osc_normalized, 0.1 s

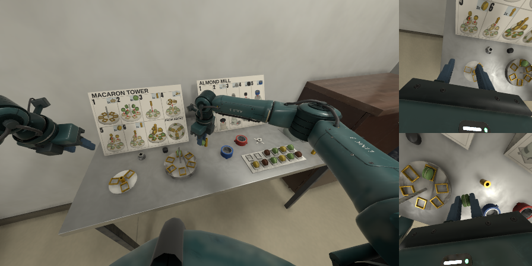R 554 -97 91, 12 4 -99, 71 -71 6, 20. L 478 315 193, 47 0 -88, 0 -100 0, 49. Base. Camera 114 -14 504, 76 -13 -63, -17 -99 0

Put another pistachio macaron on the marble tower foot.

[0.012, 0.113, 0.007, -0.026, 0.036, 0.092, 0.66, 0.000, 0.000, 0.000, 0.000, 0.000, 0.000, 0.11, 0.000, 0.000, 0.000]
